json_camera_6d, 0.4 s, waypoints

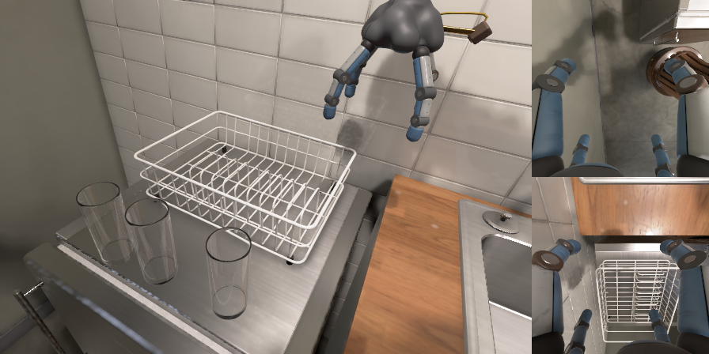R 214 -133 546, -7 82 57, -96 11 -27, 183, tips 0 -102 179, 101 0 179, 0 101 179, -101 0 179. L -740 -99 293, -7 82 57, 95 -11 27, 195, tips 0 110 179, 110 0 179, 0 -110 179, -110 0 179. Camera 1309, 7 -81 -58
{"right": {"position": [0.214, -0.133, 0.546], "rotation": [0.288, 0.567, -0.772, -0.955, 0.112, -0.274], "gripper": 0.183, "thumb": [0.000, -0.102, 0.179], "index": [0.101, 0.000, 0.179], "middle": [0.000, 0.101, 0.179], "ring": [-0.101, 0.000, 0.179]}, "left": {"position": [-0.740, -0.099, 0.293], "rotation": [-0.288, -0.567, 0.772, 0.955, -0.112, 0.275], "gripper": 0.195, "thumb": [0.000, 0.110, 0.179], "index": [0.110, 0.000, 0.179], "middle": [0.000, -0.110, 0.179], "ring": [-0.110, 0.000, 0.179]}}

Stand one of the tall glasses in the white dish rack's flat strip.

{"right": {"position": [0.155, -0.097, 0.503], "rotation": [0.290, 0.567, -0.771, -0.955, 0.113, -0.275], "gripper": 0.158, "thumb": [0.000, -0.091, 0.179], "index": [0.084, 0.000, 0.179], "middle": [0.000, 0.084, 0.179], "ring": [-0.084, 0.000, 0.179]}, "left": {"position": [-0.740, -0.099, 0.293], "rotation": [-0.289, -0.567, 0.771, 0.955, -0.112, 0.275], "gripper": 0.195, "thumb": [0.000, 0.110, 0.179], "index": [0.110, 0.000, 0.179], "middle": [0.000, -0.110, 0.179], "ring": [-0.110, 0.000, 0.179]}}
